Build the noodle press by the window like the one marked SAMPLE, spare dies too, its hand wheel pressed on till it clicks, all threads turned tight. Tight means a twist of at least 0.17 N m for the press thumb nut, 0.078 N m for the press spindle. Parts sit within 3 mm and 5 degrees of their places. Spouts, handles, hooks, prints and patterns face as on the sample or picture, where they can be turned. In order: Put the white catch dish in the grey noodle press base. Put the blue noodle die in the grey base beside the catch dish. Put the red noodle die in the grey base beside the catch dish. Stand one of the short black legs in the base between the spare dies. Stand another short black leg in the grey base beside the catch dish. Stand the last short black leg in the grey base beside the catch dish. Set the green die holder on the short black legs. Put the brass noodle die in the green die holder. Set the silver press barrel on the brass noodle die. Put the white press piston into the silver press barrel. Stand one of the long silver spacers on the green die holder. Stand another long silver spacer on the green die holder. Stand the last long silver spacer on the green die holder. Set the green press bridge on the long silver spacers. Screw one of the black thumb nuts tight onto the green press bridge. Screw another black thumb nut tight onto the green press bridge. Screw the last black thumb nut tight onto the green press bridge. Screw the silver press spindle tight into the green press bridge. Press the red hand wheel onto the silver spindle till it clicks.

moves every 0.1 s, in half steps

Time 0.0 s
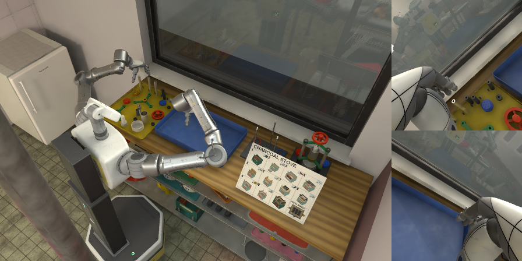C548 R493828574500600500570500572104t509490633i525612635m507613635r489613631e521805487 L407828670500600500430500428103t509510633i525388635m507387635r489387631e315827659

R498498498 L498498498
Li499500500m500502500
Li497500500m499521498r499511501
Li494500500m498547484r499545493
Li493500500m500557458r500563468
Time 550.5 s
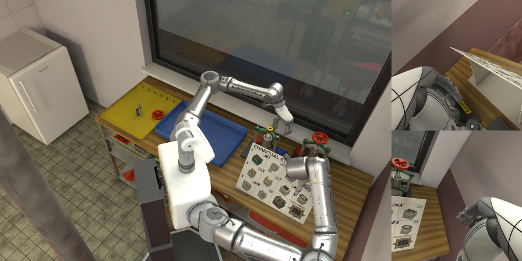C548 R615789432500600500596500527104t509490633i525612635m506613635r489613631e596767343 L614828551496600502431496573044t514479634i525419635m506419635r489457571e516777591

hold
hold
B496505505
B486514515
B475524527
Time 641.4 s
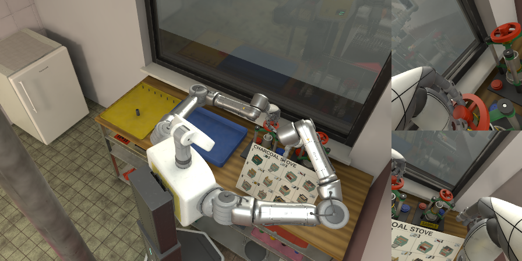C548 R608789481500600500581500558104t509490633i525612635m506613635r489613631e620767391 L606833570503600499417501444015t516468634i527434635m504439634r489454560e499796587

Lt504463484i495519493m502514493
L498494498t504464485i495518493m502513493
Lt504465486
Lt504467487i496518493
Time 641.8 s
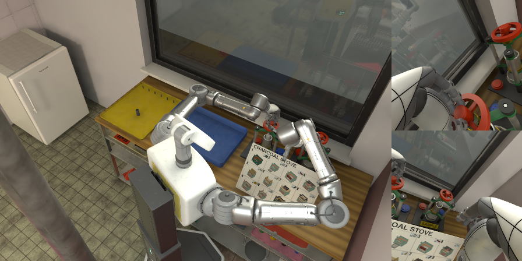C548 R608789481500600500581500558104t509490633i525612635m506613635r489613631e620766391 L605833570502600499418502443016t515468634i526434636m507437635r489454560e499796587

Lt504468488i497517494m499513493
L500492496t504469488i497516494
Lt504469488
Lt504470489
Lt504470489
Lt504470488
Lt504469488
L498498498t504469488
Lt504469488
L498496498500500500500t505469488
Lt505469489
L498498500t505469489
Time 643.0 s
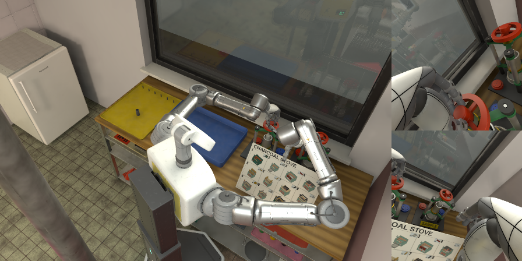C548 R608789481500600500581500558104t509490633i525612635m506613635r489613631e620766391 L605833570503600499418502443016t515468634i527434636m506437635r489454560e499796587

Lt505469489
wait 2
Lt505471489i497515495
Lt502485496i498507498m500506497
Lt500501500i499500500m500500501
Li500499500m500499500
hold
Lt500500499i500499500m500499500
Lt500501500i500499500m500498500
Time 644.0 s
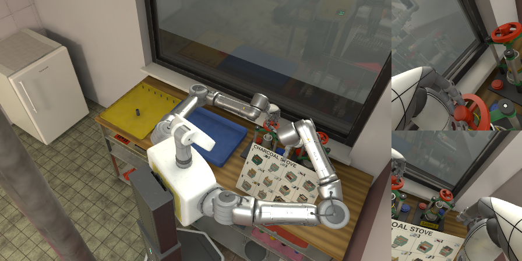C548 R608789481500600500581500558104t509490633i525612635m506613635r489613631e620766391 L605833570503600499418502443021t515471634i527431636m506436635r489454560e499796587

Lt499504500i499494500m500493500r500500501
Lt499507500i499492500m500487500r500502505
Lt499505500r500501506
Lt500501500m501494500r500501506
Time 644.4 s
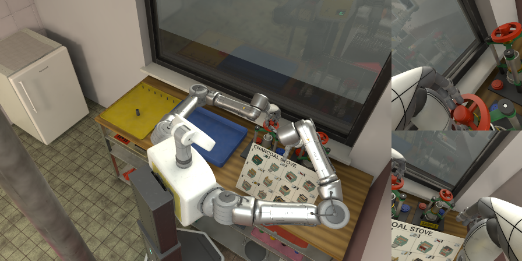C548 R608789481500600500581500558104t509490633i525612635m506613635r489613631e620766391 L606833570503600499417502444037t514477634i526424636m506424635r489455566e499796587

Lr500501506
hold
L496484498i499500499
L496462500r500500501
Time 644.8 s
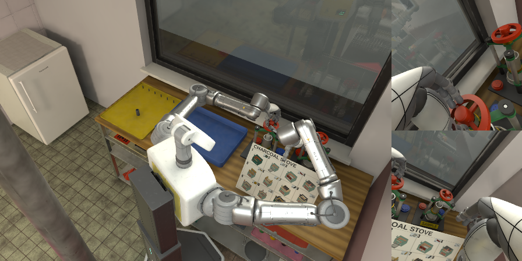C548 R608789481500600500581500558104t509490633i525612635m506613635r489613631e620766391 L605831570503600499417502444036t514476634i526424635m507423635r489456571e499796587

L487448509
L473450523
L462458536
L453466545i500499500m500499500
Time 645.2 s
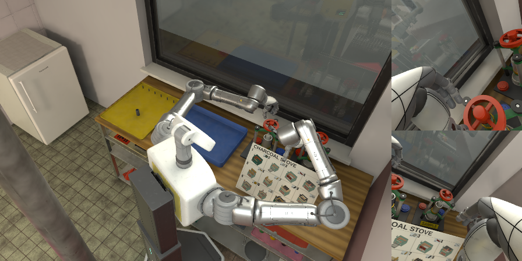C548 R608789481500600500581500558104t509490633i525612635m506613635r489613631e620766391 L600822576503600499418502443036t514476634i525423635m507423635r489456571e495790590

L451474547t499504500i500496500m500496500
L451476547t499507500i500492501m500493501
L451476545t498510499i500490500m500490500e448478516
L451474545t499508500i500492500
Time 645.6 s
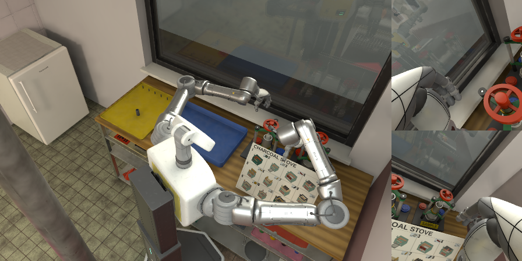C548 R608789481500600500581500558104t509490633i525612635m506613635r489613631e620767391 L590817586503600499417502444053t513484634i525414635m507414635r489456571e483787594

L455476541
L464478532
L476488519
L489494509
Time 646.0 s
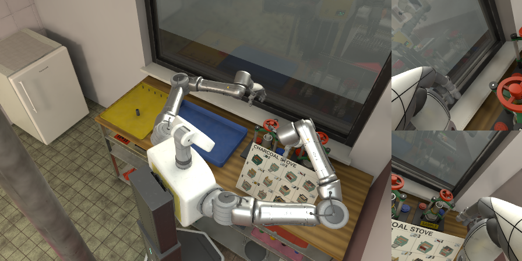C548 R608789481500600500581500558104t509490633i525612635m506613635r489613631e620767391 L584813592503600499417502444059t512487634i525411635m507412635r489456571e475784596

hold
hold
hold
hold
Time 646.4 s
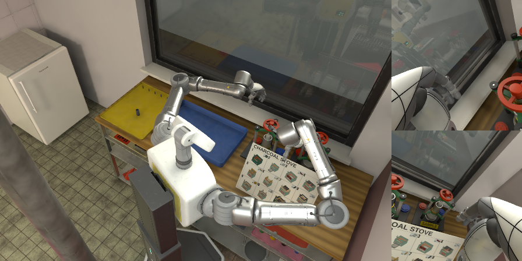C548 R608789481500600500581500558104t509490633i525612635m506613635r489613631e620767391 L584813592503600499417502444059t512487634i525411635m507412635r489456571e475784596

hold
hold
hold
hold
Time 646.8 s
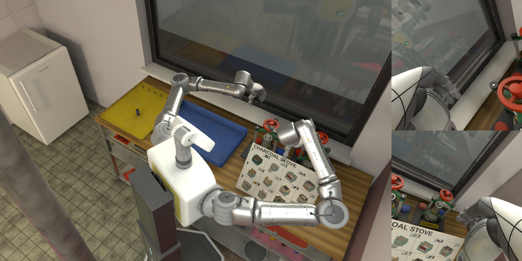C548 R608789481500600500581500558104t509490633i525612635m506613635r489613631e620767391 L584813592503600499417502444059t512487634i525411635m507412635r489456571e475784596

hold
hold
hold
hold
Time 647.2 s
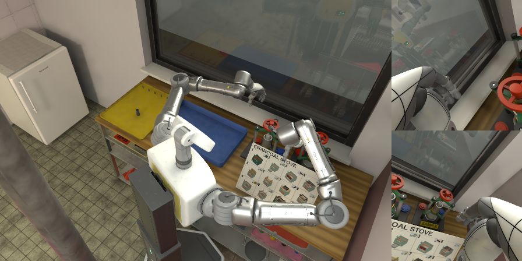C548 R608789481500600500581500558104t509490633i525612635m506613635r489613631e620767391 L584813592503600499417502444059t512487634i525411635m507412635r489456571e475784596

done
